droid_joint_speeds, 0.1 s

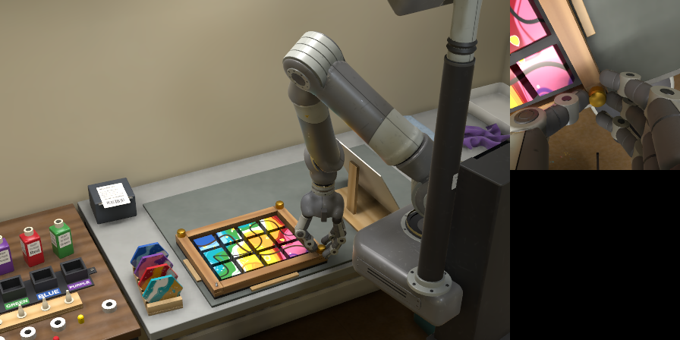R joints -41 43 -42 137 66 33 56, 410 9 68, 0 0 -100, -63 -78 0, 20, tips 0 -20 176, 30 14 177, 0 23 179, -30 13 176. Torso joints 838. Base. Camera -825 1214 1363, 67 -53 -52, -63 -78 -1

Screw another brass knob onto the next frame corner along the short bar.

[-0.31, 0.21, -0.33, 0.02, 0.17, 0.34, 1.82, 0.97, 0.000, 0.000, 0.000, 0.000, 0.000, 0.000, 0.000, 0.000, 0.000, 0.000, 0.000, 0.000, 0.000, 0.000, 0.000, 0.00]
